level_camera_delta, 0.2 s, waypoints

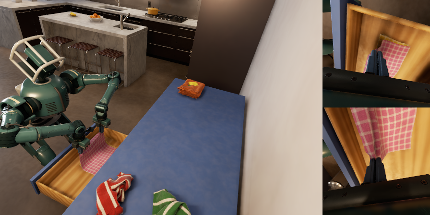R -404 933 799, -10 99 5, 92 11 -36, 2. L -327 935 994, -10 99 5, 93 11 -36, 2. Base. Camera 1761, 6 57 82, 100 -10 0

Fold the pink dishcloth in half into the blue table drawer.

R499512499501500504498 L501513499501500504498 B500500500
